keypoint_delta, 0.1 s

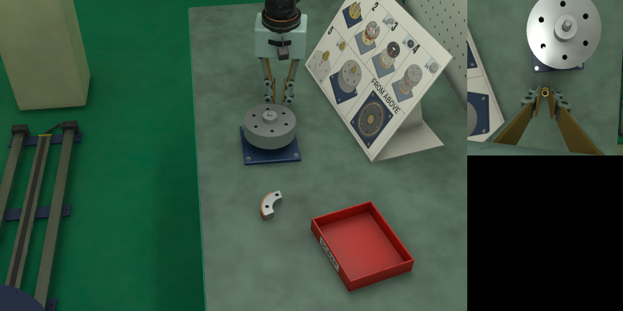R 90 971 1231, 0 100 0, -99 0 12, 18. Camera 999, -2 68 73, 100 3 0

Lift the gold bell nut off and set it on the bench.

R500500500515500498485500502
